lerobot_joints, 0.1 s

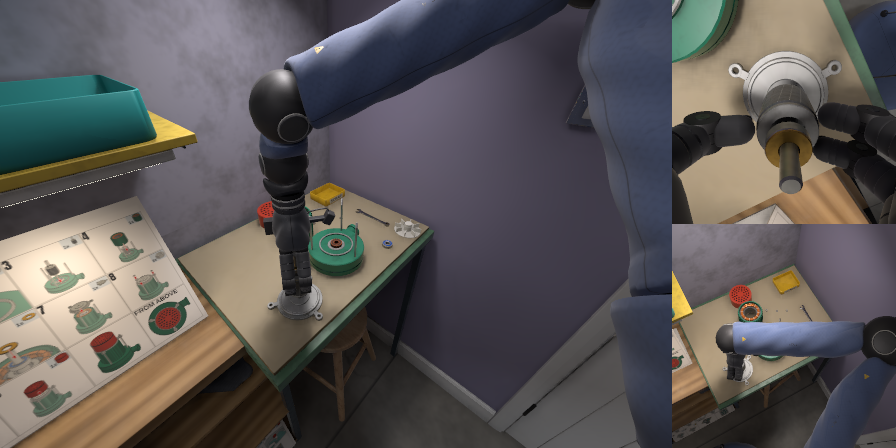R joints 127 20 -112 127 -62 23 14, 549 12 101, -1 1 -100, -100 -4 1, 47, tips 0 -34 159, 15 35 161, -15 35 161. Torso joints 523. Base. Head -8 36. Camera 142 -16 534, 80 -12 -59, -15 -99 0
{"j1.pos": 126.9, "j2.pos": 19.8, "j3.pos": -111.8, "j4.pos": 127.1, "j5.pos": -61.8, "j6.pos": 22.8, "j7.pos": 14.0, "grip.pos": 31, "thumb_x.pos": 0.0, "thumb_y.pos": -34.3, "thumb_z.pos": 158.9, "index_x.pos": 15.2, "index_y.pos": 35.2, "index_z.pos": 161.2, "middle_x.pos": -15.2, "middle_y.pos": 35.0, "middle_z.pos": 161.4, "t1.pos": 522.9, "forward.pos": 0.0, "left.pos": 0.0, "turn_left.pos": 0.0, "pan.pos": -8.4, "tilt.pos": 36.2}

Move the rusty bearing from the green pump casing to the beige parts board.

{"j1.pos": 128.4, "j2.pos": 20.4, "j3.pos": -110.7, "j4.pos": 126.7, "j5.pos": -62.7, "j6.pos": 25.3, "j7.pos": 13.6, "grip.pos": 32, "thumb_x.pos": 0.0, "thumb_y.pos": -35.6, "thumb_z.pos": 158.9, "index_x.pos": 15.2, "index_y.pos": 35.3, "index_z.pos": 161.1, "middle_x.pos": -15.2, "middle_y.pos": 34.9, "middle_z.pos": 160.9, "t1.pos": 522.9, "forward.pos": 0.0, "left.pos": 0.0, "turn_left.pos": 0.0, "pan.pos": -8.3, "tilt.pos": 36.2}
